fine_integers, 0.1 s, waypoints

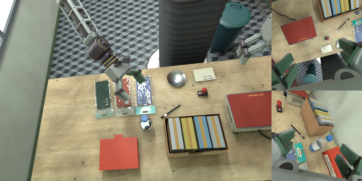R 566 -324 197, 63 56 -54, 77 -55 32, 111. L 584 85 396, 0 0 -100, 0 -100 0, 112. Camera 896 -257 897, -43 -9 -90, 5 99 -12
56569,-32448,19651,-22188,-13934,-14119,11133,58393,8492,39574,-31392,-6,21,11200

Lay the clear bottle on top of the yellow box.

57867,-32599,17927,-23167,-11178,-14839,8589,58408,8499,39585,-31406,-7,11,11200
